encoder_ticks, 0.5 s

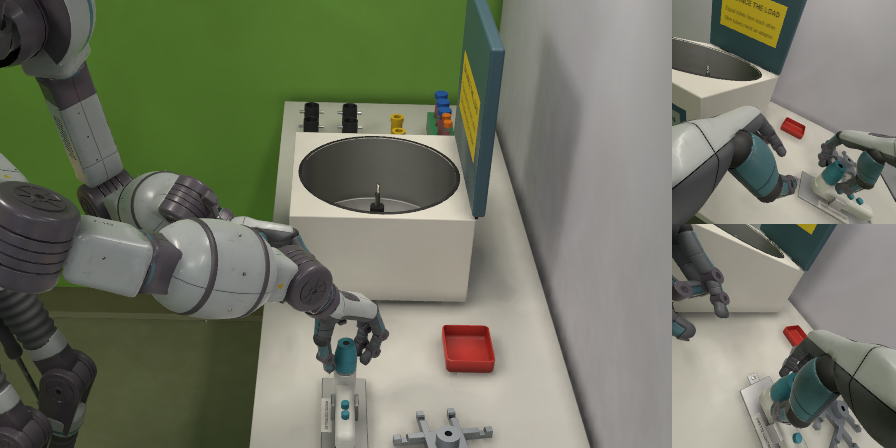R joints 107 39 -115 91 88 -27 1, 761 -88 98, -1 0 -100, 62 79 -1, 43, tips 21 26 153, 30 89 154, 5 89 154. L joints 22 13 -33 125 -25 -73 105, 634 13 146, 61 -50 -61, -63 -77 0, 21, tips 22 -29 153, 23 -87 155, 9 -54 93. Torso joints 512. Base. Camera 1110 -1410 1215, -23 82 -53, 96 29 3
3265,2487,736,3078,3053,1740,2059,43,21,26,153,30,89,154,5,89,154,2301,2194,1667,3467,1758,1216,3246,21,22,-29,153,23,-87,155,9,-54,93,512,0,0,2048

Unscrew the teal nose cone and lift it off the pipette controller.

3177,2502,862,3166,2580,1512,2722,43,21,25,153,30,90,154,5,90,154,2303,2193,1668,3469,1759,1214,3245,22,22,-29,153,22,-87,155,8,-55,93,511,0,0,2048
